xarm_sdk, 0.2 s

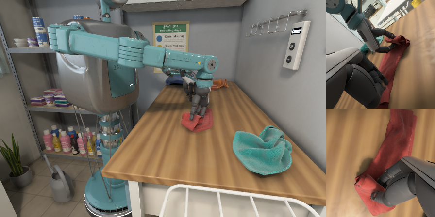R 541 -75 877, -20 -62 -76, 23 73 -65, 6, tips 15 36 125, 21 57 126, 4 57 126. L 478 96 902, 15 -15 -98, -71 67 -21, 0, tips 21 -44 80, 18 -48 125, 6 -44 75. Base. Camera 707 -697 1163, -41 84 -36, 90 43 -2
right.set_servo_cartesian([541.2, -75.3, 876.8, -139.6, -0.3, 162.1])
right.set_gripper_position(50)
right.move_thumb(15.3, 36.3, 124.6)
right.move_index(21.0, 57.2, 125.7)
right.move_middle(4.4, 56.8, 125.5)
left.set_servo_cartesian([478.2, 95.9, 902.5, -167.8, -0.2, -133.1])
left.set_gripper_position(0)
left.move_thumb(20.9, -44.4, 80.1)
left.move_index(17.7, -47.7, 124.5)
left.move_middle(5.8, -43.9, 74.6)
base.move(0.0, 0.0, 0.0)

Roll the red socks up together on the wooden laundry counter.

right.set_servo_cartesian([535.1, -88.2, 875.9, -133.9, -0.4, 161.0])
right.set_gripper_position(0)
right.move_thumb(15.5, 40.2, 124.3)
right.move_index(20.7, 56.3, 125.2)
right.move_middle(4.4, 55.7, 125.1)
left.move_thumb(20.9, -44.5, 80.2)
left.move_index(17.6, -47.7, 124.8)
left.move_middle(5.8, -43.9, 74.5)
base.move(0.1, 0.0, 0.0)
